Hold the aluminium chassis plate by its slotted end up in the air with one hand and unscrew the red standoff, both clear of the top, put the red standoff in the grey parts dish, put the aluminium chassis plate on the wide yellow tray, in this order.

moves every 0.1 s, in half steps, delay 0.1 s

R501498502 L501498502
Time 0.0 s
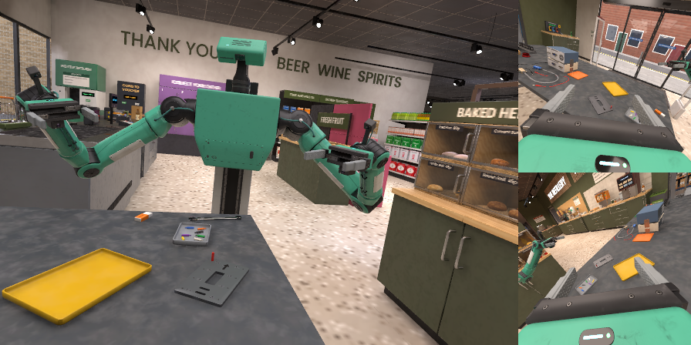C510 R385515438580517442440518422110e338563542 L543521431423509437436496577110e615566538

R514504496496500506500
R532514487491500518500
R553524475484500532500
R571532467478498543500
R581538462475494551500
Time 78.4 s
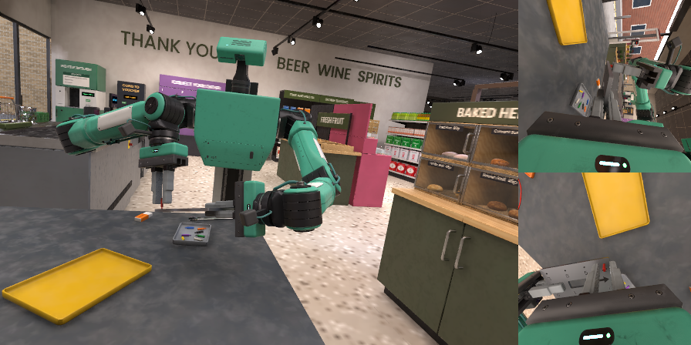C510 R451553413513594468427531561020e369530477 L478553409414526543488406531006e554545474

R501498502513610463500
R501498502513610463500
R501498502514608465500
R503498501514602465480
R501498502508564479500
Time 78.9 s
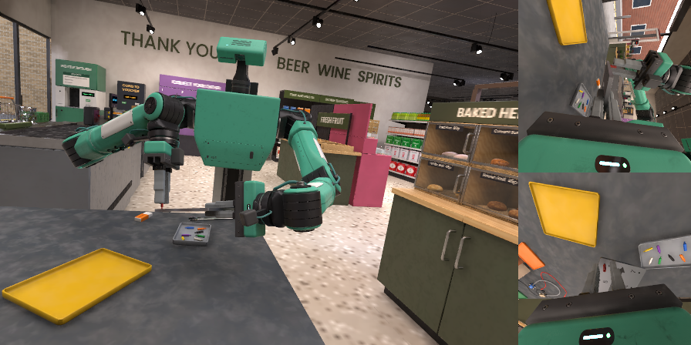C510 R451553413513594468526528592020e374540478 L478553409414526543488406531006e554545474

hold
R502498504500502500500
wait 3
R501496502
hold
R503496501
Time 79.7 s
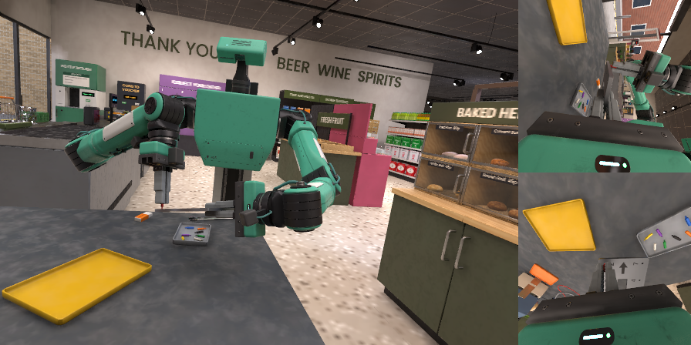C510 R451553413512594468536526590004e374540478 L478553409414526543488406531006e554545474

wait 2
R501498502
hold
R501498502498492501500
R501498502493454514500
R501498502488412530500
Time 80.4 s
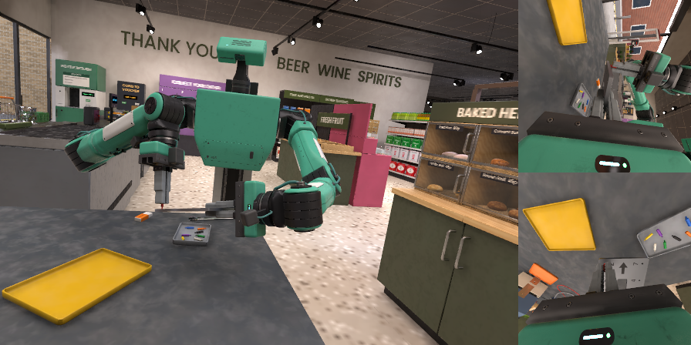C510 R451553413513594468528528592004e373539478 L478553409413526543488406531006e554545474

R501496502487394537500
R501496502485390538500
R501498502486390535500
R501498502487390537500
R499498503485390538500
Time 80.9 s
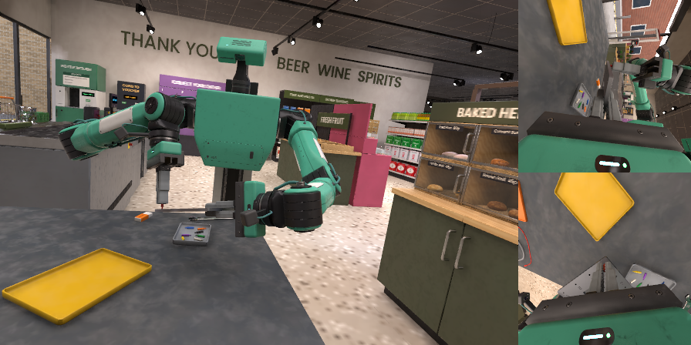C510 R452553413513594468430531564004e369530477 L478553409413526543488406531006e554545474

R502498504485388538500
R501498502486388535500
R501496502486390535500
R499498503485390538500
R501498502485390538500
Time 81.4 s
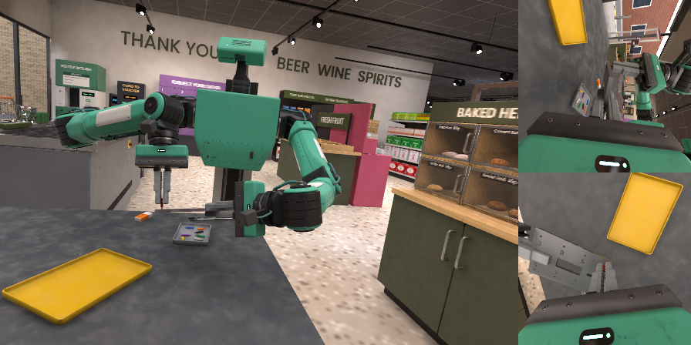C510 R452553413513594468407501464004e366522477 L478553409414526543488406531006e554545474

R501496502485390538500
R499496503487390537500
R499496503487390537500e496470497
R499498503485390538500
R501498502485388538500
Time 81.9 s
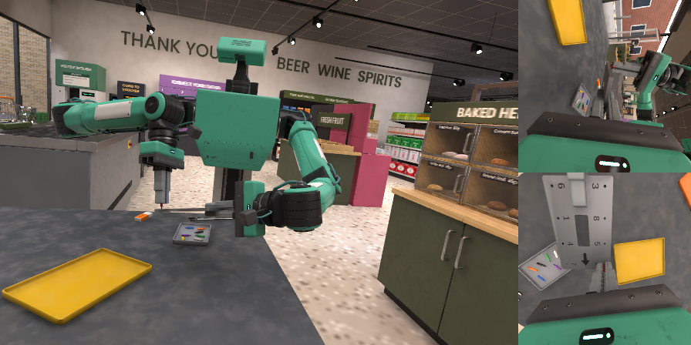C510 R452553413513594468489469406004e364514476 L478553409413526543488406531006e554546474

R501498502487388537500
R499496503487390537500
R499494503485390538500
R500496504485388538500
R502494504485390538500
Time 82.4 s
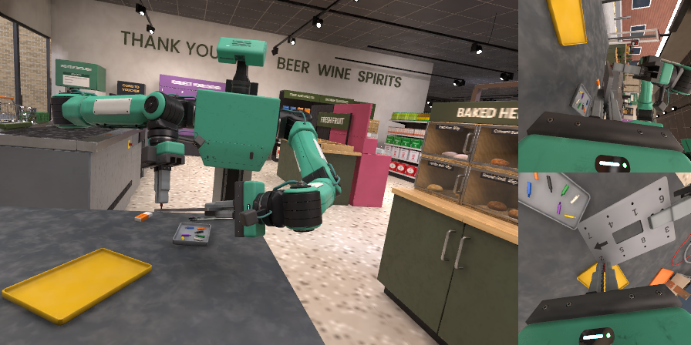C510 R451552413513594468585473454004e363509477 L478553409413525543488406531006e554546474

R501496502485390538500
R501494502485390538500
R500496504485390538500
R500496504488398535500
R499496503492436521500
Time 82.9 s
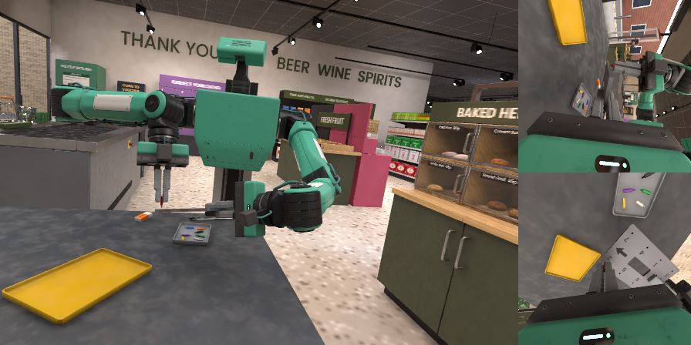C510 R451552413513594467584507554004e363504477 L478553409414526543488406531006e554545474

R501496502497478508500
hold
hold
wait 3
R502500504
hold
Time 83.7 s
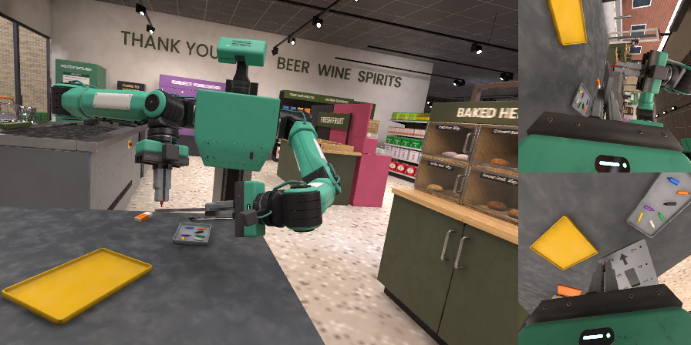C510 R451552413513594468572514568004e363504477 L478553409414526543488406531006e554545474

hold
hold
R499478512499498498500e496488502
R499462527501494497500 Le492492497
R508482556501488493500e480498514
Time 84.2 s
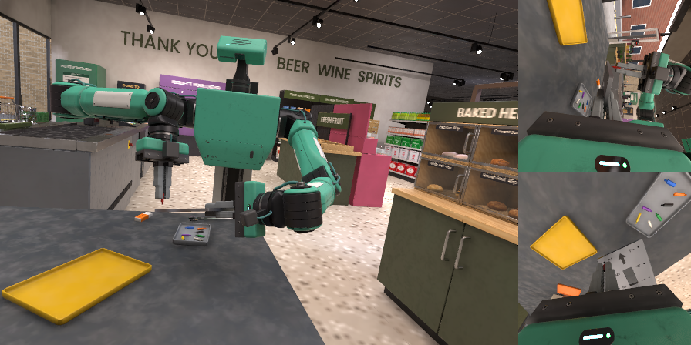C510 R451548416514594468570513570004e361502478 L478552409414526543488406531006e553544474

R520516579502480490500
R523530586503478488500
R526542587503478488500
R526546583503478488500
R522548576503480488500
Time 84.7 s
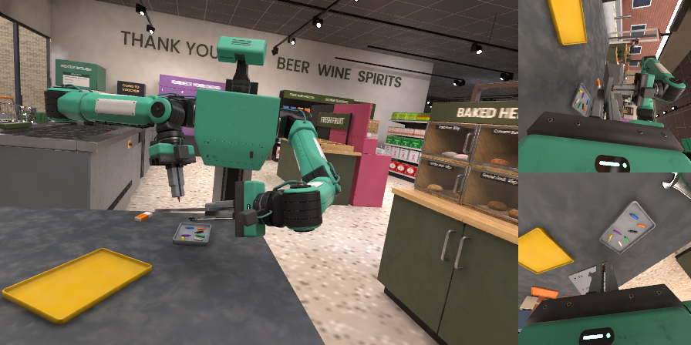C510 R458558440531592475555504584004e353509484 L478553409414526543488406531006e553545474

R518550558501482488500
R513548538500484491500
R508542521499488494500
R503532507500492496500
R502518504
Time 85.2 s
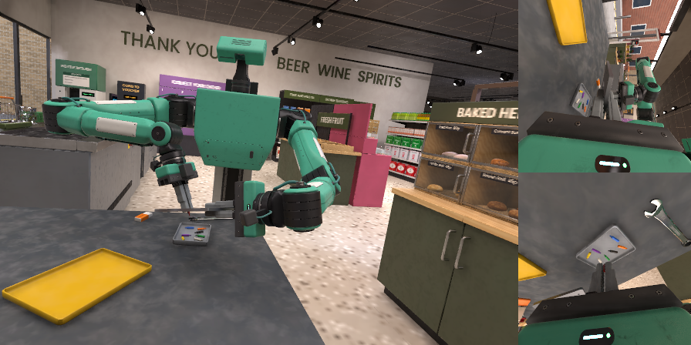C510 R460569447540589479545501589004e350517488 L478553409414526543488406531006e553545474

hold
R501498502
hold
R501500502
R500510504499508498500
R497522508499516498500
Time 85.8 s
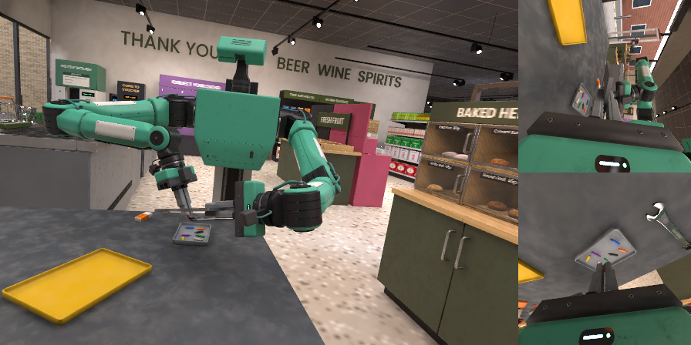C510 R460571447540589478547500588004e349518488 L478553409414526543488406531006e553545474

R496530506500520500500
R498534505500518500500e502512499
R500528504500512500500e504510498
R501518502500504500510
R501508502
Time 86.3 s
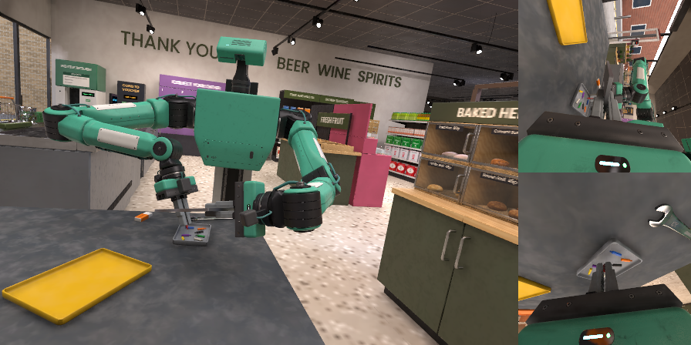C510 R459579447537589474558500581009e350522489 L478553409414526543488406531006e553545474

hold
hold
hold
hold
R501472502
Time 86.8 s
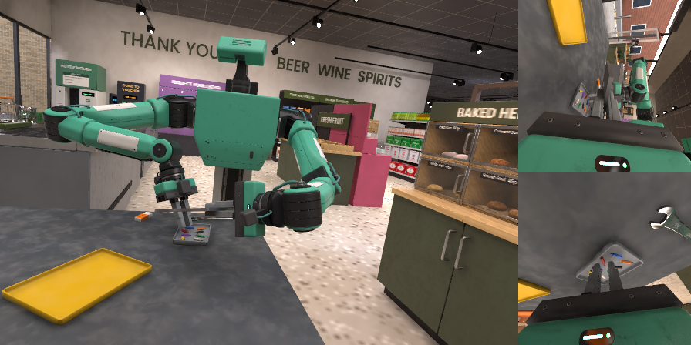C510 R459579447538589474558500582014e350522489 L478553409414526543488406531006e553545474

R502444499498500501500
R506422493493498499500
R513412481488494497540
R523414459483494497540
R531424439483494497540
